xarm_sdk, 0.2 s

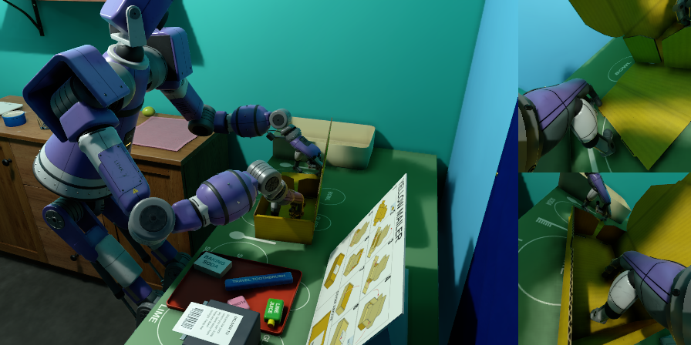R 498 14 777, 1 1 -100, 49 87 1, 70, tips 15 4 124, 23 87 125, 6 90 125, -10 41 65. L 516 338 762, 10 -2 -99, -95 30 -10, 33, tips 15 -14 109, 15 -80 111, 6 -43 74, -10 -40 66. Base. Camera 679 -955 1461, -23 85 -47, 97 25 -2
right.set_servo_cartesian([497.6, 13.8, 776.6, 179.5, 0.2, 150.5])
right.set_gripper_position(622)
right.move_thumb(15.1, 3.6, 123.7)
right.move_index(23.3, 87.1, 125.2)
right.move_middle(6.1, 90.5, 124.7)
right.move_ring(-10.2, 40.6, 64.9)
left.set_servo_cartesian([516.1, 338.1, 762.2, -174.0, 0.5, -107.6])
left.set_gripper_position(293)
left.move_thumb(14.5, -13.7, 109.2)
left.move_index(15.2, -80.1, 110.6)
left.move_middle(6.5, -43.4, 74.2)
left.move_ring(-10.1, -39.9, 65.9)
base.move(0.0, 0.0, 0.0)

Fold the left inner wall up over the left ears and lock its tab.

right.set_servo_cartesian([495.9, 11.8, 767.2, 180.3, -0.1, 150.5])
right.set_gripper_position(606)
right.move_thumb(15.2, 5.4, 124.0)
right.move_index(23.4, 88.7, 125.2)
right.move_middle(6.2, 89.3, 125.6)
left.set_servo_cartesian([516.4, 329.7, 761.2, -174.1, 0.1, -107.7])
left.set_gripper_position(296)
left.move_thumb(16.0, -13.3, 109.6)
left.move_index(15.7, -80.5, 109.9)
left.move_middle(5.7, -43.5, 74.1)
left.move_ring(-10.1, -40.0, 65.1)
